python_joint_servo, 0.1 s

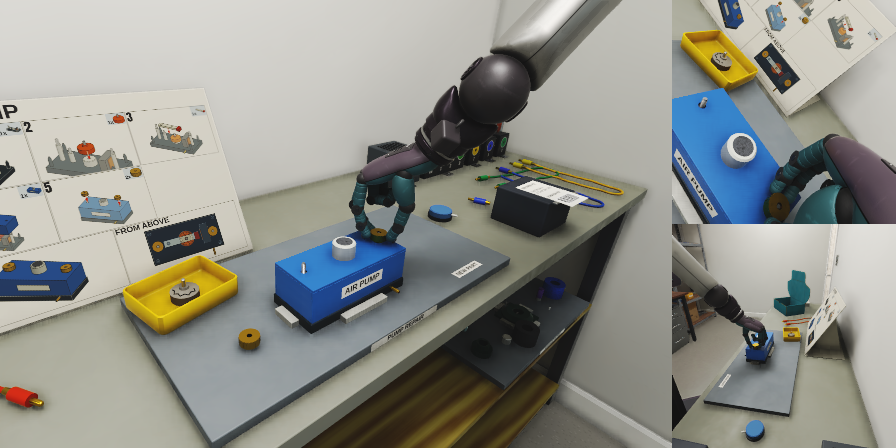R joints 23 74 40 106 22 -20 -80, 519 154 97, 0 0 -100, 78 62 0, 20, tips 15 29 125, 24 64 126, 6 63 126, -10 40 66, -22 39 59. Torso joints 886. Camera 72 455 369, 80 -41 -45, -43 -90 5
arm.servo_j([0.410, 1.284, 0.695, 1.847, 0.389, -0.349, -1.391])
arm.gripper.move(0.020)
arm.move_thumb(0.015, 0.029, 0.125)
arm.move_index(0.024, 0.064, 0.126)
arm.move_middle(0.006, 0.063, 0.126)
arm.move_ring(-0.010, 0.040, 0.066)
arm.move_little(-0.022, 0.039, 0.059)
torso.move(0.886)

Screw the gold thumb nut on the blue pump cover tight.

arm.servo_j([0.404, 1.279, 0.688, 1.842, 0.400, -0.336, -1.391])
arm.gripper.move(0.005)
arm.move_thumb(0.016, 0.037, 0.123)
arm.move_index(0.023, 0.058, 0.124)
arm.move_middle(0.006, 0.059, 0.124)
arm.move_ring(-0.010, 0.040, 0.065)
arm.move_little(-0.021, 0.039, 0.058)
